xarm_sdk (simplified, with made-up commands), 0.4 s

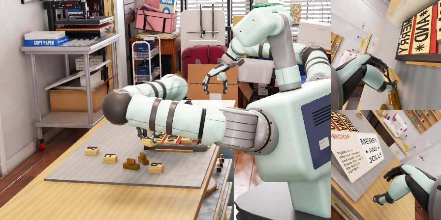R 623 -358 120, 0 0 -100, 81 59 -1, 53, tips 13 6 104, 18 72 105, 3 72 106. L 532 117 70, 1 19 -98, -100 7 0, 35, tips 13 -13 105, 18 -61 106, 3 -61 105. Base. Camera -658 1323 617, 66 -71 -26, -74 -67 -3
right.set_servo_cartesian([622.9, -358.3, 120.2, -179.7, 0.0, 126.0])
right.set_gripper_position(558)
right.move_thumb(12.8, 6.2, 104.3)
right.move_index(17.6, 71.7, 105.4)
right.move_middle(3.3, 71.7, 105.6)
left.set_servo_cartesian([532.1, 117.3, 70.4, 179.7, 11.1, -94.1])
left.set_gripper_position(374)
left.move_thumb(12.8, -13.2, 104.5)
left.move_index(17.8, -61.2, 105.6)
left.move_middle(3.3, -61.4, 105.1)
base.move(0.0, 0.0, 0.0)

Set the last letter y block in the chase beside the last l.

right.set_servo_cartesian([622.5, -359.6, 120.1, -179.8, 0.0, 126.1])
right.set_gripper_position(561)
right.move_thumb(13.1, 6.5, 104.3)
right.move_index(17.6, 71.9, 105.4)
right.move_middle(3.4, 71.9, 105.6)
left.set_servo_cartesian([493.0, 9.5, 70.1, 180.0, 11.2, -65.2])
left.set_gripper_position(221)
left.move_thumb(13.5, -24.6, 102.8)
left.move_index(17.6, -53.7, 104.3)
left.move_middle(3.4, -57.1, 104.0)
base.move(0.0, 0.2, 0.0)
